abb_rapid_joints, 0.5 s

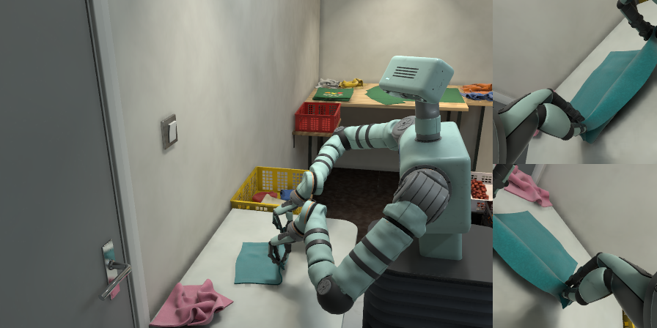R joints 66 53 -79 117 50 -80 105, 474 -116 185, 3 1 -100, 98 17 3, 1, tips 13 27 105, 18 41 105, 3 42 104. L joints 39 30 -51 119 48 -118 109, 439 77 185, 3 -1 -100, -100 -6 -3, 0, tips 13 -30 105, 17 -42 106, 4 -42 105. Torso joints 243. Base. Camera 153 1308 997, 28 -89 -36, -96 -28 -3
T_ROB_R: MoveAbsJ [65.8,52.9,-79.4,117.2,50.1,-80.0,105.5], vmax, fine, tool0;
T_ROB_R: g_MoveTo 1.5;
T_ROB_R: Set_thumb [13.3,27.1,105.2];
T_ROB_R: Set_index [17.8,40.5,105.0];
T_ROB_R: Set_middle [2.7,41.7,104.1];
T_ROB_L: MoveAbsJ [39.0,30.0,-51.1,119.0,48.0,-118.1,109.0], vmax, fine, tool0;
T_ROB_L: g_MoveTo 0.2;
T_ROB_L: Set_thumb [12.6,-29.6,104.9];
T_ROB_L: Set_index [17.4,-42.4,105.6];
T_ROB_L: Set_middle [4.3,-42.5,104.8];
Set_torso [243.4];
Set_base [0.0,0.0,0.0];

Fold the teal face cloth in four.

T_ROB_R: MoveAbsJ [69.5,50.3,-79.2,108.7,53.1,-74.9,99.7], vmax, fine, tool0;
T_ROB_R: g_MoveTo 0.0;
T_ROB_R: Set_thumb [15.5,51.8,95.4];
T_ROB_R: Set_index [15.6,26.0,98.1];
T_ROB_R: Set_middle [3.4,37.5,102.0];
T_ROB_L: MoveAbsJ [43.3,30.8,-48.9,112.3,48.9,-111.7,103.4], vmax, fine, tool0;
T_ROB_L: g_MoveTo 0.0;
T_ROB_L: Set_thumb [14.7,-52.6,95.2];
T_ROB_L: Set_index [16.2,-27.3,98.6];
T_ROB_L: Set_middle [3.8,-36.6,101.8];
Set_base [-0.1,0.2,0.0];
